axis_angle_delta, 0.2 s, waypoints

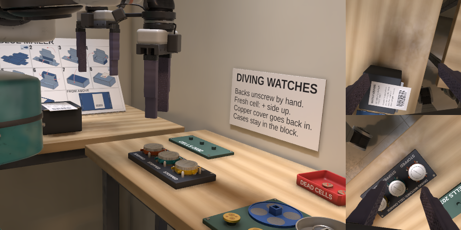R 402 -108 127, 1 0 -100, 93 37 1, 65. L 526 234 181, 0 0 -100, 0 -100 0, 128. Base. Camera -191 -619 277, 77 61 -20, 62 -78 3

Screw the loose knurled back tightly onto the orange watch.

right position: -2.1 -2.8 2.0; rotation: -0.37 0.28 0.89 1.1; gripper: 9.4
left position: 0.0 0.0 0.0; rotation: 0.96 -0.10 0.26 0.1
base: 0.0 0.0 0.0
